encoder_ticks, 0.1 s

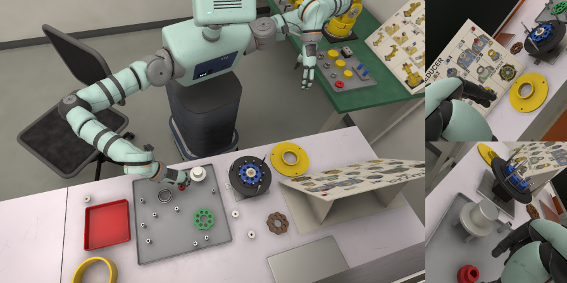R joints 48 97 -27 110 132 -63 -17, 525 -318 58, 0 0 -100, 53 85 0, 25, tips 13 13 105, 12 65 105, 5 36 62. L joints 106 102 -39 139 133 -96 81, 419 209 241, 0 0 -100, -94 33 0, 81, tips 13 10 103, 18 -89 104, 3 -90 105. Torso joints 82. Base. Camera 827 -345 832, -45 23 -86, 45 90 1
2599,3146,1745,3297,3552,1327,1853,25,13,13,105,12,65,105,5,36,62,3253,3208,1604,3626,3565,955,2965,81,13,10,103,18,-89,104,3,-90,105,82,0,0,2048

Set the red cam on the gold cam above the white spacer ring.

2595,3143,1743,3297,3545,1332,1851,24,13,14,105,12,65,105,5,36,62,3253,3208,1604,3626,3565,955,2965,81,13,10,103,18,-89,104,3,-90,105,82,0,0,2048
